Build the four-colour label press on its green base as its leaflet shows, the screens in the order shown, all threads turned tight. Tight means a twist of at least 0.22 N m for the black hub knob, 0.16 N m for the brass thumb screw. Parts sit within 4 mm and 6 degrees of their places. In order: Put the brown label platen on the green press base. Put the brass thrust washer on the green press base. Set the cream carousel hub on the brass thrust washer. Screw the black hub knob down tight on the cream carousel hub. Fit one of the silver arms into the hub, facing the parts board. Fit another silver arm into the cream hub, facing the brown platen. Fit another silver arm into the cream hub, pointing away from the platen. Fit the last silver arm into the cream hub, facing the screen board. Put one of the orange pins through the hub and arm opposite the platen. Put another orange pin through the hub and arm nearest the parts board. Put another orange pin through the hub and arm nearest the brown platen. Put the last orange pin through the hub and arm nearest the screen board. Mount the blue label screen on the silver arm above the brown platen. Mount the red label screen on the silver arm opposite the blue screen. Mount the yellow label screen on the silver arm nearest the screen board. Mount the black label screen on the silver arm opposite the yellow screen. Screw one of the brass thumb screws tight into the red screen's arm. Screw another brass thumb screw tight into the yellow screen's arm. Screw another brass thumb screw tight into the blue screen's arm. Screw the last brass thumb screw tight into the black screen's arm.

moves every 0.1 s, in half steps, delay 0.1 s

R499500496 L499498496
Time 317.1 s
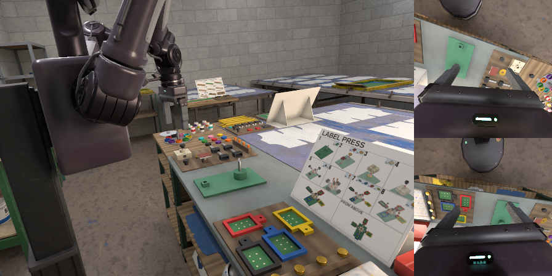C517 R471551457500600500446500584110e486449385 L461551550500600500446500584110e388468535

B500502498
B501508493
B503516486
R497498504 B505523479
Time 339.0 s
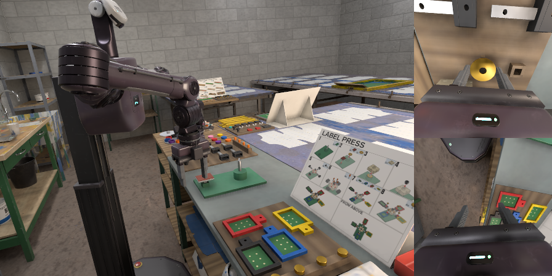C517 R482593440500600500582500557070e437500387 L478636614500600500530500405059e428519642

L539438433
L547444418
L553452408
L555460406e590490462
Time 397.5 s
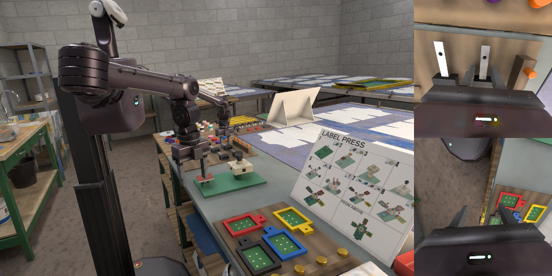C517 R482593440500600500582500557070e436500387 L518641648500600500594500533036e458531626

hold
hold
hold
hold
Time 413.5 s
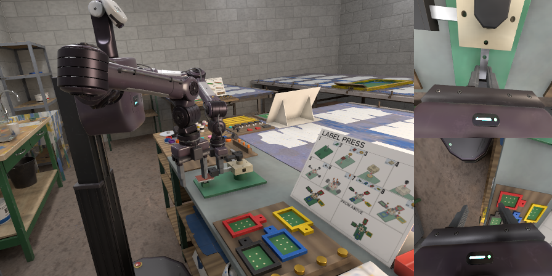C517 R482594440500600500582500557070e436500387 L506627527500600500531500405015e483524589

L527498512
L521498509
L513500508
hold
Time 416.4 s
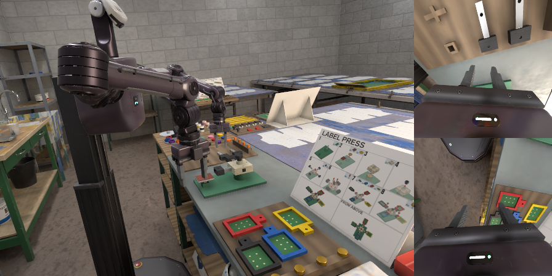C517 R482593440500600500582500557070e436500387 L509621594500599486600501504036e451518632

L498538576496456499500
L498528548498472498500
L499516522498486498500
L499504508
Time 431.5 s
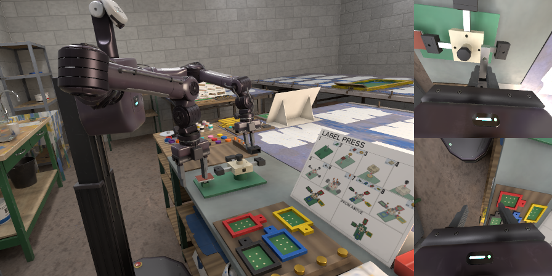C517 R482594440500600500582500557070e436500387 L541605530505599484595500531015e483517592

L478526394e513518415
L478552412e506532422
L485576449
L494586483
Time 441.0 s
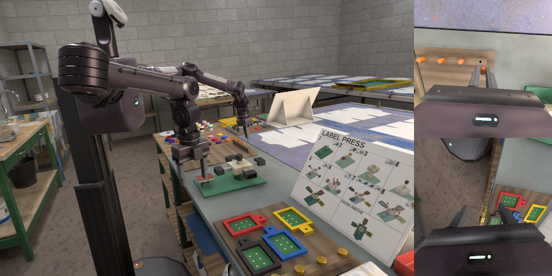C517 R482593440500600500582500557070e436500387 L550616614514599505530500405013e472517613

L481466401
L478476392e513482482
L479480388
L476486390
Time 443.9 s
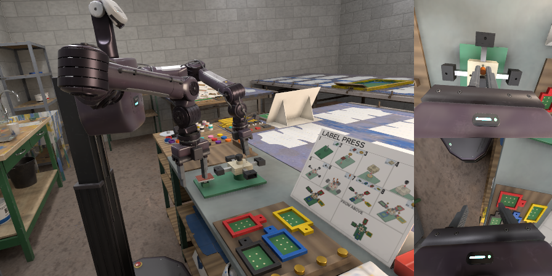C517 R482594440500600500582500557070e436500387 L537612537514599506531501405013e484514587

L497518504
L497524504
L498528502
L498526502
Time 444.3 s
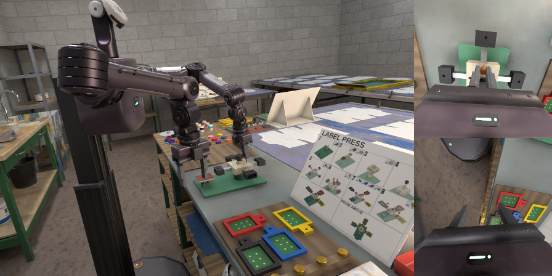C517 R482594440500600500582500557070e436500387 L537618537514599506531501405013e485517586

L498520502
L498512502
L498506502
hold
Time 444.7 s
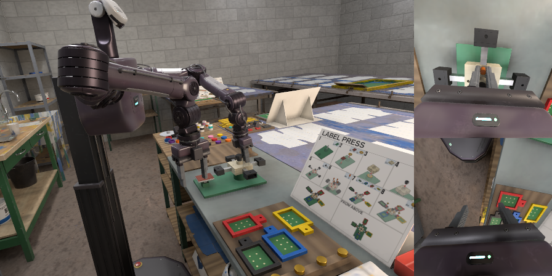C517 R482594440500600500582500557070e436500387 L537621537514599506531501405013e485519585

hold
hold
L498502502500500500511
hold
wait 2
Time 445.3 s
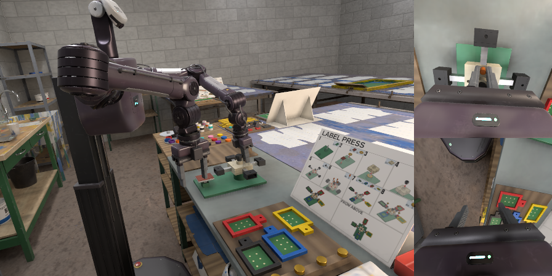C517 R482594440500600500582500557070e436500387 L537621537514599506531501405024e485519585

hold
hold
L498490502
L498476502
L497460506
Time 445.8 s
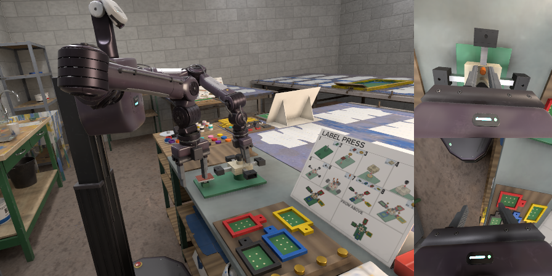C517 R482594440500600500582500557070e436500387 L537621537514599506531501405024e485519585

L496448512
L500454532
L505474569500500498500
L507492600e477488566
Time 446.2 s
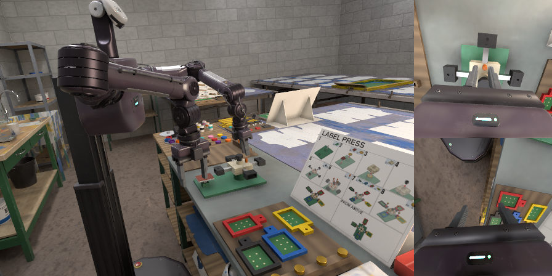C517 R482594440500600500582500557070e436500387 L537611540514599506531501405024e484514590

L509502616501500496500e470488571
L510506622501500496510
L510510624501500496500
L510510622501500494500
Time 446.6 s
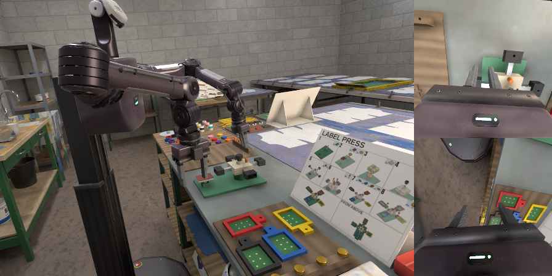C517 R482594440500600500582500557070e436500387 L540611568517598506531500405024e475512609

L510512620
L510514620503502496500
L510518622503502496500e471504534
L510518622501500496500e479506523
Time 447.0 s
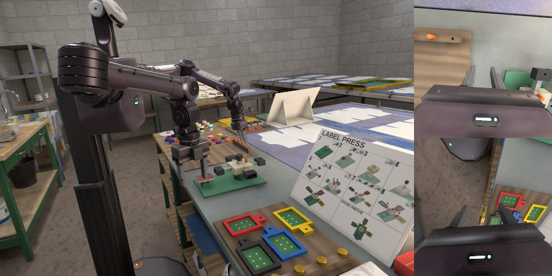C517 R482594440500600500582500557070e436500387 L542614591520598507530500405034e469513618

L510518620501500494500
L509520614
L506522608503500496500
L507518584
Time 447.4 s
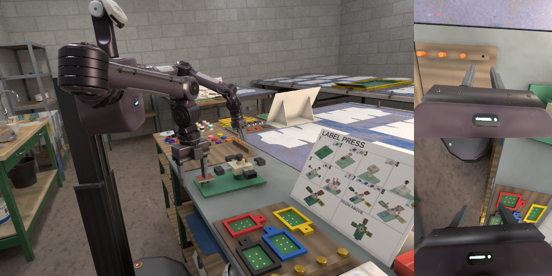C517 R482593440500600500582500557070e436500387 L544619618523597507530500405034e463515623

L503514555501500496500
L500508526
hold
L498498500
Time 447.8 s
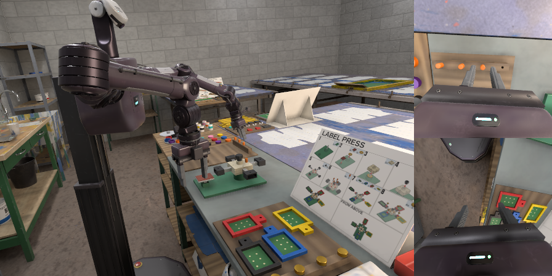C517 R482593440500600500582500557070e436500387 L546623632525597508530500405034e462518624

hold
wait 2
L498498498
L499498494
hold
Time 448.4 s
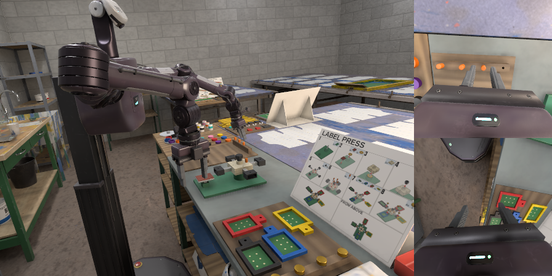C517 R482593440500600500582500557070e436500387 L546623632525597508530500405034e462518624

hold
hold
L496512499
L494524499
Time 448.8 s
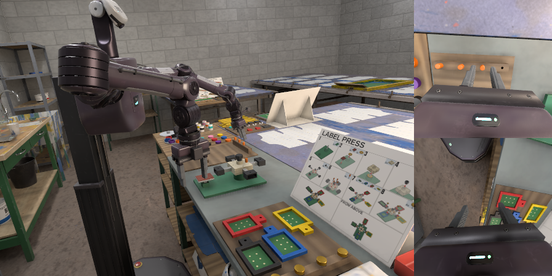C517 R482593440500600500582500557070e436500387 L546623631525597508530500405034e463519624

L496530499
L498530500
L498524500
L498516500
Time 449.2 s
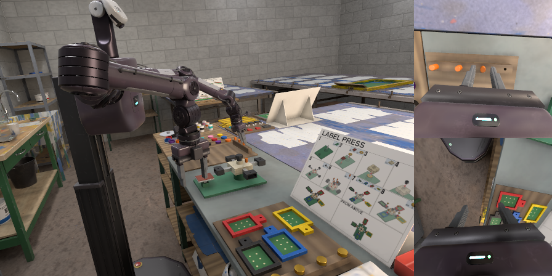C517 R482593440500600500582500557070e436500387 L545629631525597508530500405034e464522622

L496508499
hold
hold
L498496500500500500473
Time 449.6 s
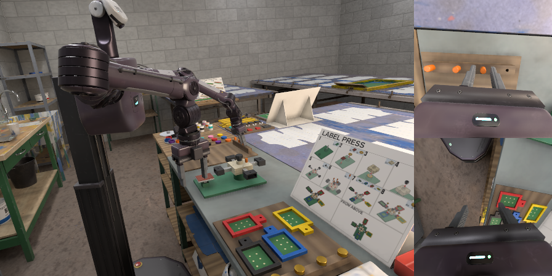C517 R482593440500600500582500557070e436500387 L545632632525597508530500405034e464523621

hold
L498498498
hold
hold
hold
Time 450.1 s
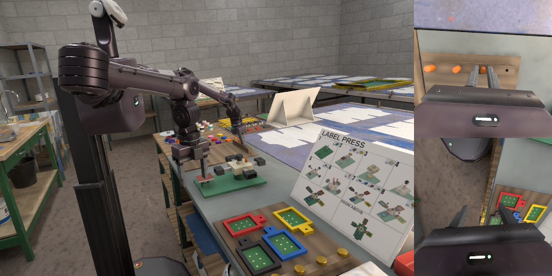C517 R482594440500600500582500557070e436500387 L546632631525597508530500405013e465523621

hold
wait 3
L498482500
L498464500
L496442499
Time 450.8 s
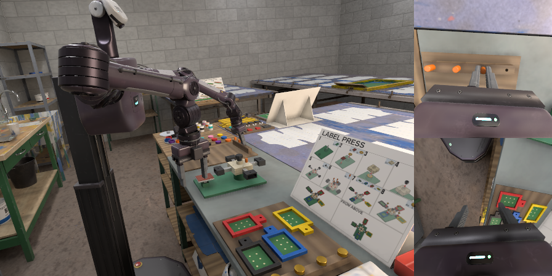C517 R482594440500600500582500557070e436500387 L546631631525597508530500405013e464522622

L495426493500502500500e492456513
L490428468500512500500
L484442439500524502500
L478456410502538502500
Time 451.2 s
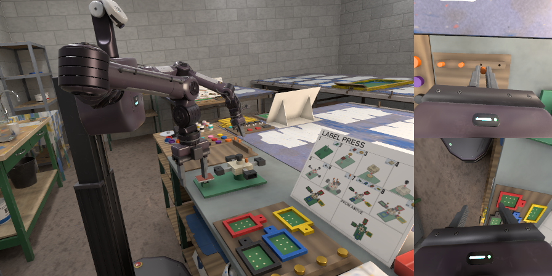C517 R482593440500600500582500557070e436500387 L545617629526596507526500403013e460514626

L476466390500546500500
L474478381500548500500
L472484379500550500500
L470488379500550500500
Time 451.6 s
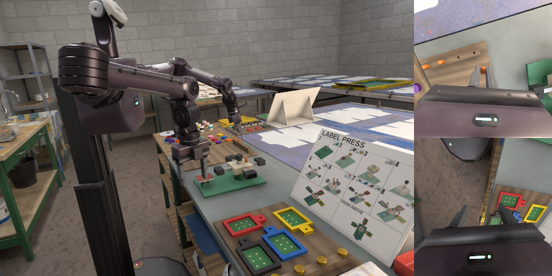C517 R482593440500600500582500557070e436500387 L539609603526597498489501401013e458508627

L472490379498550500500e525488477
L472496379498550502500e535486466
L470500379500552502500
L468502379500552500500
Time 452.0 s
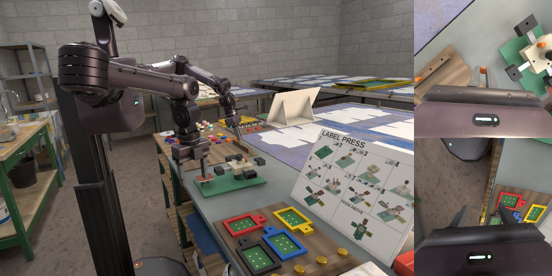C517 R482594440500600500582500557070e437500387 L534607579523597489456500410013e462506623

L470504381498550500500
L472508391498546500500
L475512404500540500500
L479510431500530500500
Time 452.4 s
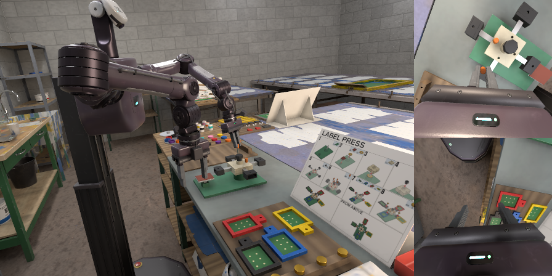C517 R482594440500600500582500557070e436500387 L528609553517597481426500433013e471505614

L487506458500518500500e520498468
L494502483498508500500
hold
hold
